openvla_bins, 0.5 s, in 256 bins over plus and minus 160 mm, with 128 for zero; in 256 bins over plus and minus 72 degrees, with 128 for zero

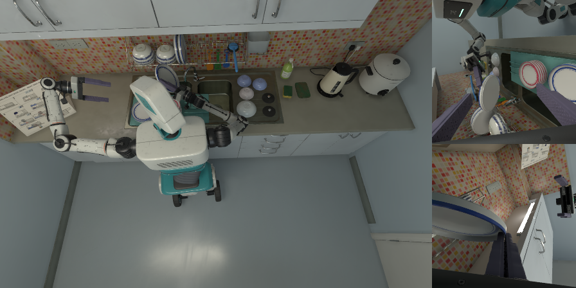R -327 -374 1238, -87 -49 2, -33 54 -77, 2. L -613 -291 1168, 85 2 52, -48 44 76, 128. Base. Camera 1350, -2 -39 -92

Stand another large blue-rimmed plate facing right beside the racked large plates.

211 85 90 113 96 149 1 128 128 128 128 128 128 255 128 128 128
